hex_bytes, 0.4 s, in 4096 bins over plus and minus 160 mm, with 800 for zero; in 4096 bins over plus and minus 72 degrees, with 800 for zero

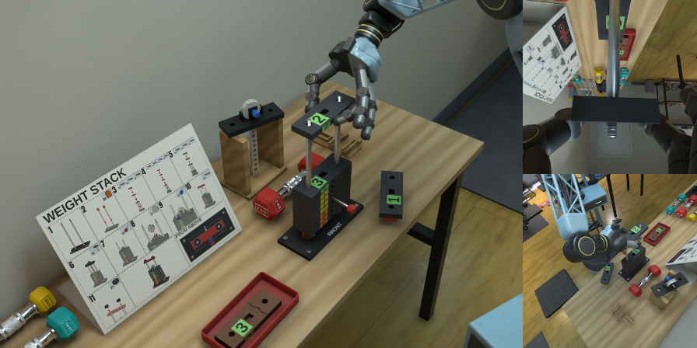R 105 838 1161, -52 56 -65, 77 -1 -64, 47, tips 0 -37 175, 30 95 176, 0 34 177, -30 95 176. Camera 1186, -3 66 75, 100 4 0

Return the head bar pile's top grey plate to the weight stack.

94B7F88DC8027EE7FBC8C800800800800800800800800800800800800
